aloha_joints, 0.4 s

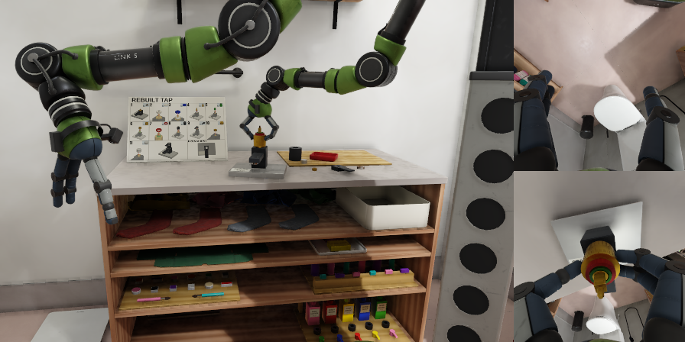R joints 0 17 75 17 -56 154, 633 -196 124, -1 1 -100, -93 -36 1, 39, tips 0 -28 129, 12 27 130, -12 28 130. L joints 41 32 52 -27 -114 -45, 443 593 129, 0 0 -100, -100 0 0, 126, tips 0 75 145, 12 -74 147, -12 -74 147. Torso joints 782. Base. Camera -142 906 344, 56 -79 -24, -81 -58 1
[0.713, 0.564, 0.902, -0.476, -1.986, -0.790, 1.00, 0.000, 0.075, 0.145, 0.012, -0.074, 0.147, -0.012, -0.074, 0.147, 0.006, 0.289, 1.317, 0.295, -0.970, 2.684, 0.31, 0.000, -0.028, 0.129, 0.012, 0.027, 0.130, -0.012, 0.028, 0.130, 0.782, 0.000, 0.000, 0.000]

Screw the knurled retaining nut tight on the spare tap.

[0.712, 0.565, 0.899, -0.475, -1.985, -0.789, 1.00, 0.000, 0.075, 0.145, 0.012, -0.074, 0.147, -0.012, -0.074, 0.147, 0.052, 0.340, 1.244, 0.565, -1.150, 2.163, 0.36, 0.000, -0.031, 0.129, 0.012, 0.031, 0.130, -0.012, 0.032, 0.131, 0.782, 0.000, 0.000, 0.000]
